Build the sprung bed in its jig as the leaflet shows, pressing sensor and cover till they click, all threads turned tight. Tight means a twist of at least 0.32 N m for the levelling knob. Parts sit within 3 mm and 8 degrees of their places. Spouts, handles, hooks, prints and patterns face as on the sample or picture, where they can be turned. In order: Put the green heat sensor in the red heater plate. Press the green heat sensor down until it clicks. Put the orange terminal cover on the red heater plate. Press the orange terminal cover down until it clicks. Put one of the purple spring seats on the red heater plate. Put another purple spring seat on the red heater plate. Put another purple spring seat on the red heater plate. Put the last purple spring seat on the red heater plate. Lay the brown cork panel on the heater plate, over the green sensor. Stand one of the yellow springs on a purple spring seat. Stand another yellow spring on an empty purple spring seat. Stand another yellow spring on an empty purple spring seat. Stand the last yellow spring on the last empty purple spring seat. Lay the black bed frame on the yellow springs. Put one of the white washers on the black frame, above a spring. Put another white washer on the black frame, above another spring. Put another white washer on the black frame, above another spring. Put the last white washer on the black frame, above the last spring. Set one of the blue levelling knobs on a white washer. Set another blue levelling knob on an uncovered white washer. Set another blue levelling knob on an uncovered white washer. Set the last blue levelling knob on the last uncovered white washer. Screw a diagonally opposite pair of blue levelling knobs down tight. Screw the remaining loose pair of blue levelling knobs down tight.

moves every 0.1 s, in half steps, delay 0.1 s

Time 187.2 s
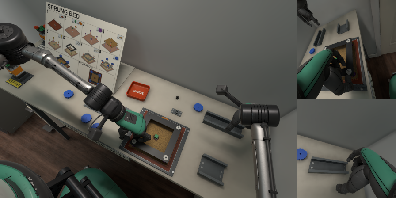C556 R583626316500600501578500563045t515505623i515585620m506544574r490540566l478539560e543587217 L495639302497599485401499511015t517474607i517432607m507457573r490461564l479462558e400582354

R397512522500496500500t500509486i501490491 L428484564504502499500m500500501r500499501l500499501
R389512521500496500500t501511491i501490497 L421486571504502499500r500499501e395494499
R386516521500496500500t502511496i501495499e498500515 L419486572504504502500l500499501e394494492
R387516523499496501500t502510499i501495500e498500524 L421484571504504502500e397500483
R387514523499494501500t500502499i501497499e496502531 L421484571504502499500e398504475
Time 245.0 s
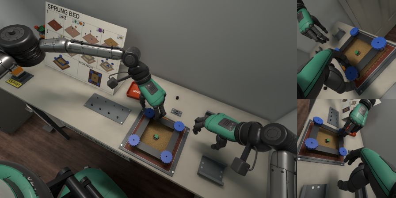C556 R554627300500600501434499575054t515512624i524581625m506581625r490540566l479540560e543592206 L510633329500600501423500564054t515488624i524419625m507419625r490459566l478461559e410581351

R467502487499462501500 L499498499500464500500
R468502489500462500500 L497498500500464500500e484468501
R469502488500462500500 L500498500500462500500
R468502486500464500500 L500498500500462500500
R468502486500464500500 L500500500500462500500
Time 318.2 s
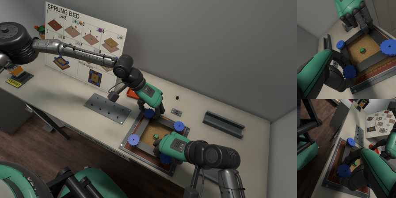C556 R522638287499600501417499556035t513521624i524570626m507571625r490543556l478542551e541593192 L510638330503600501409502541034t520479624i524429626m505431625r490457556l478458551e405581353

Rt502499500i499502500m500502500 Lt498502500i500499500m500498500
R499500499500502500500t502498500i499502500m500502500 L499500499t498503500i500499500m500498500
Rt502493500i499508500m500507500r500499502l500499502 Lt498507500i500492499m501492500r500502502l500501502
Ri500507499m500505500r500499504l501497503 Lt497505500i499491499m501492500r500501504l500501503
R500498500t501497500i500504499r500497505l501498505 Lt497502500i499495499r500502507l501502506
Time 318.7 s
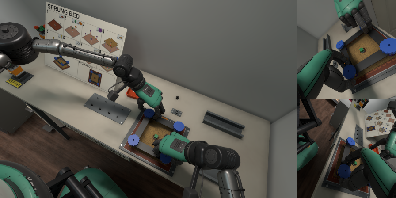C556 R522638287500600501418499557043t514517624i524575626m507575625r490542557l478541551e541593192 L510638330503600501409502542043t518484624i525425626m505427625r490457556l478458551e405581353

Rr500499506 Li499500500l501501504
Rm499501500l500500502 Lt499499500i500502500r500500504
R500500500500502500500r499501503l500500502 Lr500500502l500500502
R500500500500504500500t500501500r500500502 Lr500500502
R499500499500504500500r500500502l500500502 Ll500500502
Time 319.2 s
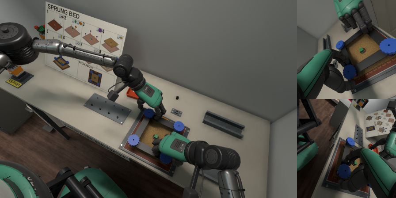C556 R522638287500600501419499558050t515514624i524579625m506579625r490540564l479539557e541593192 L510638330503600501410502543050t516486624i524421625m506421625r490459563l478460557e405581353

R499498499500504500500l500500502 Lr500500502
Lr500501501
Lr500501501
Ll501501501
hold
Rt500504500i500496500m500495500
R501500501t500505500i500495500
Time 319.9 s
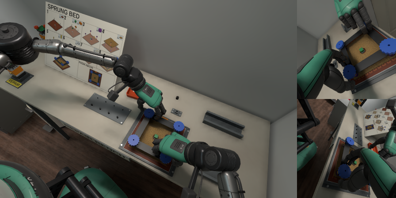C556 R522638287500600501420499560049t515515624i524579625m506579625r490540566l478539559e540593191 L510638330503600501410502543050t516486624i524421625m506421625r490460566l479461560e405581353

Rt500505500m500495500
Rt500504500i500496500m500495500
R500498500500508500500t500504500i500496500m500495500
R500498500500530500500t500499500i500496500m500495500
R500498500500548500500t501503500i500499500m500498499
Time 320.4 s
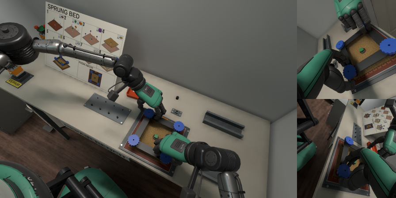C556 R523638287499600500423499564038t514520624i524572625m506572626r490540566l478539559e540593191 L510638330503600501410502543050t516486624i524421625m506421625r490460566l479461560e405581353

R500498500500556500500t502515497i499495499m500493497r500500498l501500499
R500500500500558500500t503528492i499490497m500488495r500500497l501500497
R499500499501558499500t505531490i498486496m500486494
R500498500501558499500r500500497l501500497
R500498500500558500500t511530491i498486497m499483495r500500497
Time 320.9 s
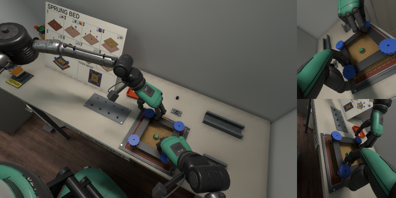C556 R522638287500600501464499593033t508523623i524570625m507571625r490540563l479539557e537590182 L510638330503600501410502543050t516486624i524421625m506421625r490460566l479461560e405581353

R501498501500552500500t514530491m498482494l500500498
R501498501500538500500t516530491i497487497r500500497l500500498
R500498500500526500500
R500498500500522500500t514532490m498484494r500501497l500501498
R501498499500522500500
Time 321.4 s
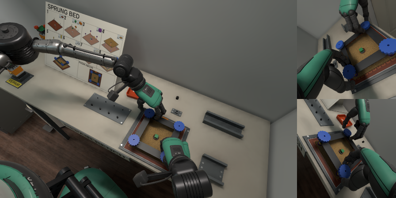C556 R522638287500600501498499600033t509522624i524569625m507571625r491540559l479539554e536589178 L510638330503600501410502543050t516486624i524421625m506421625r490460566l479461560e405581353

R500500500500494500500t516532489l500501498
Ri497486496r499501498l500501499
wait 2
Rt515532489r500502499l500501499
Rt509518496i498492498m500491497r500501500 Lt500498500i500501500m500501500
Rt501502500i500499500m500499500r500499500l500499500 Lt500492499i500504500m500504499r500500499l500500499
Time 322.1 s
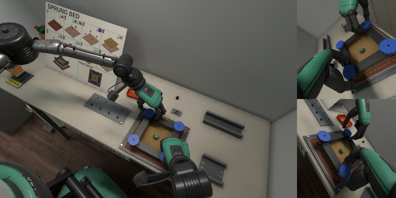C556 R522638287500600501496499600033t511522624i524570625m506570625r490543556l478542551e536590178 L510638330503600501410502543050t516486624i524421625m506421625r490460566l479461560e405581353

Rt500499500i500501500m500501500l500499501 Lt500497500i500501500m500501500r500499500l500499500
Rt501499500i500502500m500502500 Lt499501500l500500501
Rt501499500i500502500m500502500 Ll500500501
Rt501498500i500503500m500503500
Rt503494500i500506500m500506500r500500503l501499502 Lr500501500
Rt504495500i500505500m500504500r500499503l501499503
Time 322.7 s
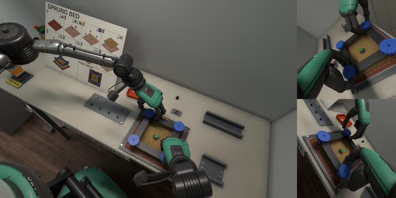C556 R522638287500600501497499600039t510519624i524573625m506573625r490541556l478541551e536590178 L510638330503600501410502543047t515484624i524422625m506422625r490459566l479461560e405581353

Rt503498500m500503500r500499507
Rt502500500l501499505
R500490500t501501500r500499503
R500474500500498500500r500500502l500500504
R503462506500492500500t501497500i499504500m500503500r500500502l500500502
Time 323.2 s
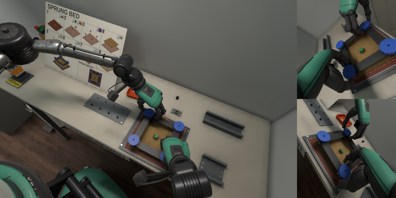C556 R522638287500600501497499600048t514515624i524578625m506578625r490540564l479539557e536589178 L510638330503600501410502543047t515484624i524422625m506422625r490460566l479461560e405581353

R508460517500480500500
R513468529500470500500
R517482533500466500500m500501500
R517492533500464500500r500500501
R517498533500464500500
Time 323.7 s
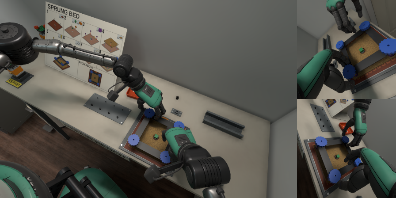C556 R525630292500600501478499597054t515512624i523582625m506581625r490540565l479539559e539590185 L510638330503600501410502543047t515484624i524422625m506422625r490460566l479461560e405581353

R517500533500464500500
R516500532500464500500
R517500533500464500500
R517500533500464500500
R517500533500464500500e506502560
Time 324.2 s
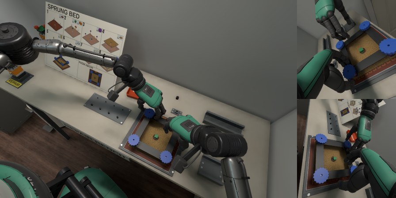C556 R530629301499600500447499585054t515512624i523582625m506581625r490540566l479539559e542594199 L510638330503600501410502543047t515484624i524422625m506422625r490460566l479461560e405581353

R517500533500464500500
R517504533501464499500
R514508533501464499500
R516512532500464500500
R514518530499466499500
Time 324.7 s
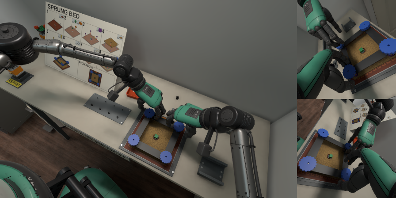C556 R534630310499600501422499562054t515512624i523582625m506581625r490540566l479539559e543595216 L510638330503600501410502543047t515484624i524422625m506422625r490460566l479461560e405581353

R512526525499472499500
R506532516500484500500
R503528506501492499500
hold
hold
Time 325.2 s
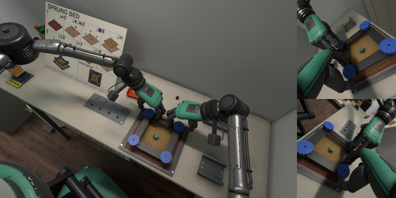C556 R537637315499600500411499545054t515512624i523582625m506581625r490540566l479539559e540598227 L510638330503600501410502543047t515484624i524422625m506422625r490460566l479461560e405581353

R500498500
L500492500
L499474499500498500500
L497460494500490500500
L493460487500476500500
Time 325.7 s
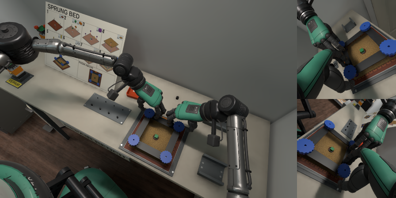C556 R537637316500600500410500544054t515512624i523582625m506581625r490540566l479539559e540598227 L509636330503600500409502542047t515484624i524422625m506422625r490460566l479461560e405580353

L491470481500466500500t500504500i500496500m500496500
L489480480500462500500e487454495
L489490480501462501500e496458493
L491494478501462501500e500460492
L491498478499460501500
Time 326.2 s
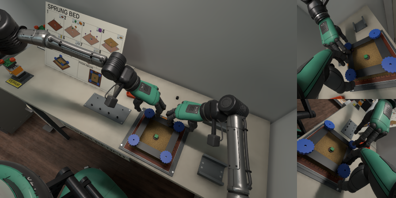C556 R537637315500600501410500545054t515512624i523582625m506581625r490540566l479539559e540597227 L507629325502600501401502515054t515487624i524419625m506419625r490460566l479461560e402570352

L489498480499460501500
L489500480500460500500
L491500478500460500500
L491498478500460500500
L491498478499462501500e525480485
